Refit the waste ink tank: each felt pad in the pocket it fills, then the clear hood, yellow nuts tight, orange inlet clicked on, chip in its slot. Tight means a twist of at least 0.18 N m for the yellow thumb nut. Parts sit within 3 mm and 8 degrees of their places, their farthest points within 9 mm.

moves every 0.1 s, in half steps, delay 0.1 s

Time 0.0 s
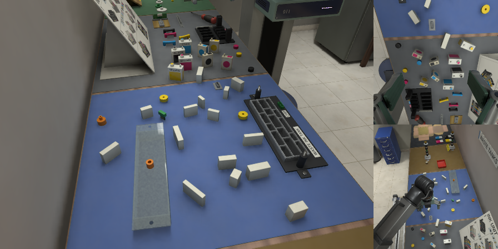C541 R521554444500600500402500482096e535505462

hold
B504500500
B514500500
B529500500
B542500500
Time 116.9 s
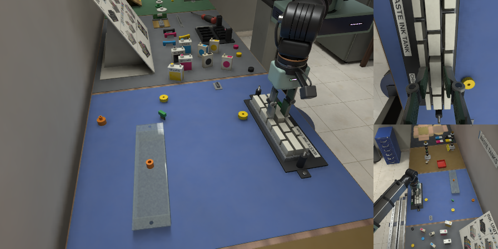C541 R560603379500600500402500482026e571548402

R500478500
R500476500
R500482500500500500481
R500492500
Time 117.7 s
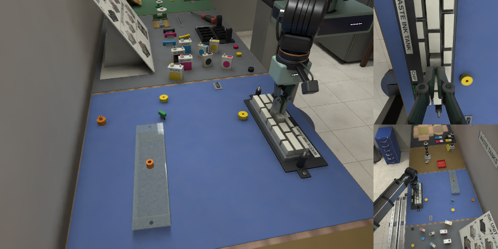C541 R560600379500600500402500482004e571545402

R500522500
R500522500
R500520500
hold
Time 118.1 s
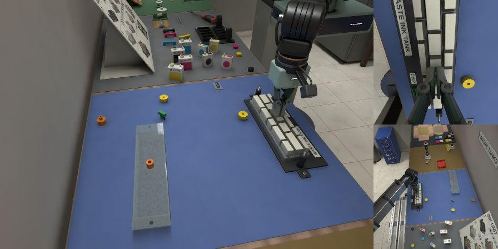C541 R560603379500600500402500482000e571547402

hold
R497506500500500500497
R497504500500500500507
hold
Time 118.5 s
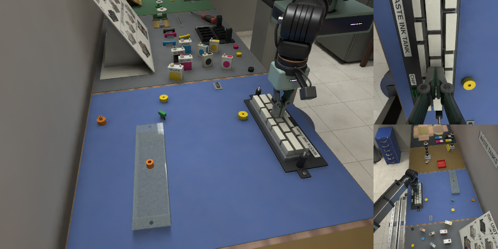C541 R560604379500600500402500482000e571548402

hold
R500504500
hold
R500504500500500500497
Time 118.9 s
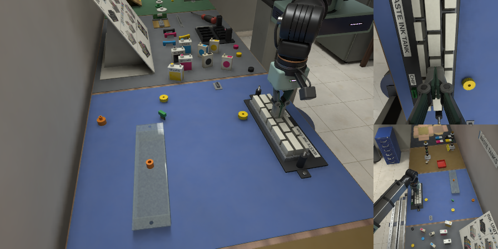C541 R560604379500600500402500482000e571548402

hold
R500504500500500500507
hold
hold
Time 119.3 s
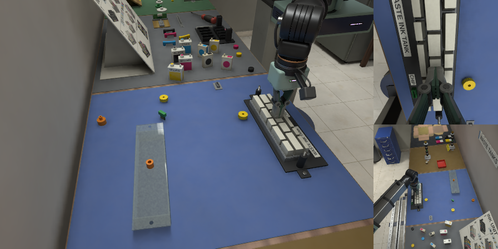C541 R560604379500600500402500482000e571548402

R496484498500500500540
R485464492500500500540
R452452475500500500540
R416450456500502500540
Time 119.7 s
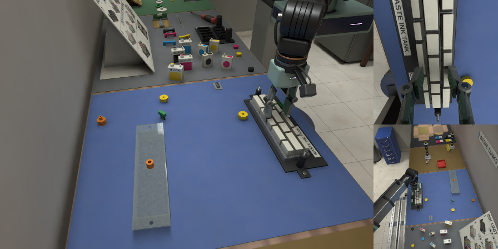C541 R559601379500600500402500482052e571547401

R383464439500502500535
R365480431
R357492427500502500500
R354496424
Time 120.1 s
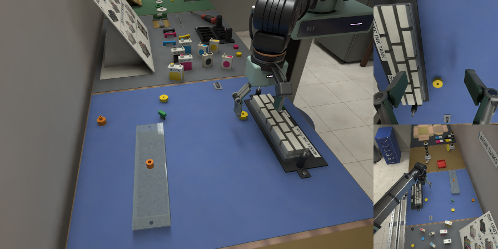C541 R544595371500600500401500483088e556541393

R353498426
R354500424500502500500
R353500426
R354500424
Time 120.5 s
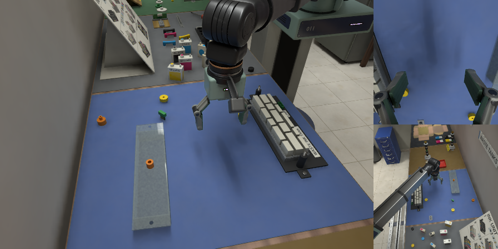C541 R518595358501600500401501484088e534540380

R356500426498502501500
R361500429
R373502437498502501500
R391504446
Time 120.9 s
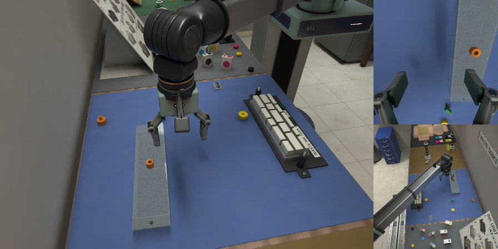C541 R495595346500600500401500485088e513540367

R420508458501502502500
R444508471
R469508485
hold
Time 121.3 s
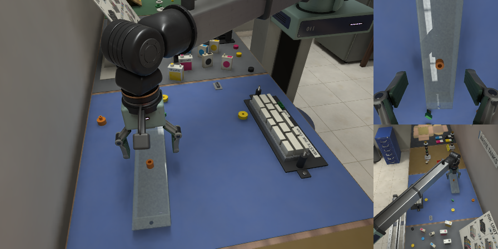C541 R482596339500600501401500486088e498541359

R495502497
hold
hold
R500500500
R500502500
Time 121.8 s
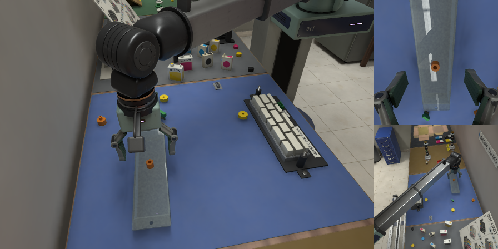C541 R481596339500600500401500486088e497541358

R502518499500502500500
R502534499500504500500
R502548499
R500554500
R500552500
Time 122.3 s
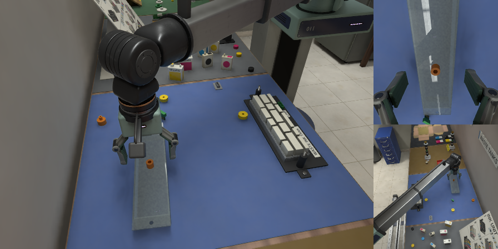C541 R481600339500600500401500487088e497545358

R500546500
R500534500
R500526500500500500478
R500516500
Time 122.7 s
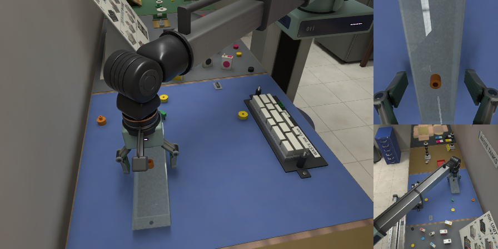C541 R481608339500600500401500488088e497552358

hold
R500504500
hold
hold
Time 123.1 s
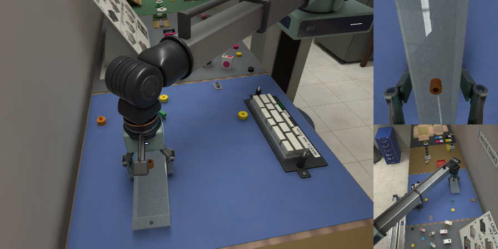C541 R481610339500600501401500488069e497554358

R500502500500500500495
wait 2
R500478500
R504450502
R519416510
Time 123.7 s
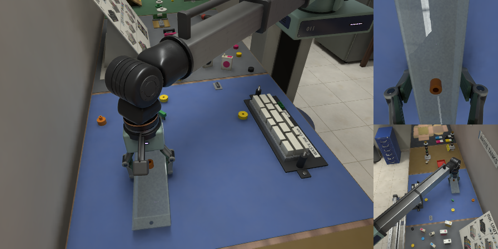C541 R481610339500600501401500488069e497553358

R541400520
R574414534
R601436548500498500500
R619466557
